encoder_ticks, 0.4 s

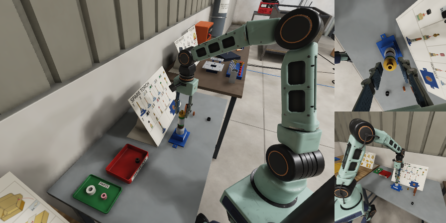R joints 18 23 35 103 -15 59 -96, 491 83 189, 0 1 -100, 88 48 1, 44. Torso joints 304. Base. Camera -54 491 721, 68 -40 -62, -49 -87 3
2250,2307,2441,3216,1883,2718,954,44,304,0,0,2048

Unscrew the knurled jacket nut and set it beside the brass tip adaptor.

2153,2285,2318,3218,1940,2708,1506,44,304,0,0,2048
